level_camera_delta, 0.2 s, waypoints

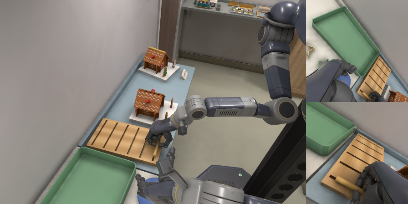R 52 703 535, -5 98 -18, -96 0 27, 1, tips 18 34 106, 19 56 108, 6 43 71, -10 40 63, -21 39 57. L 32 498 316, -4 37 93, 69 -66 29, 96, tips 15 12 123, 21 -106 124, 4 -106 125, -13 -107 122, -28 -104 102. Base. Camera 722, 3 66 75, 100 -5 0

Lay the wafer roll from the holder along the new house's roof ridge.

R500491500500501500499t500502499i501496498m500500498r500500497l500500498 L500500500 B500500500
